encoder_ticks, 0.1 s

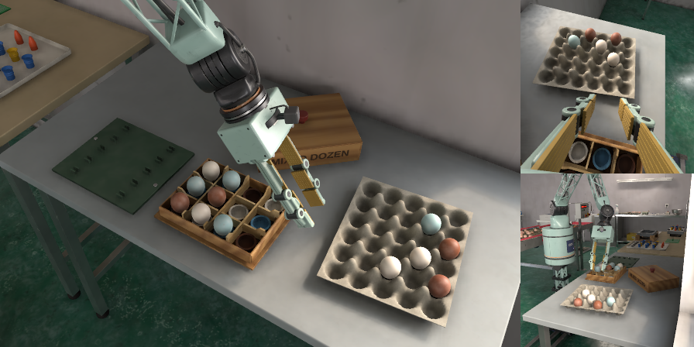R joints 34 51 97 -72 26 -66, 726 -645 111, 6 -54 -84, -99 -12 1, 50. Torso joints 230. Base. Camera 128 -903 876, 59 36 -72, 53 -85 1
2439,2631,3155,1229,2342,1292,50,230,0,0,2048

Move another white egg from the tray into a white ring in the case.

2474,2656,3090,1262,2338,1219,50,230,0,0,2048
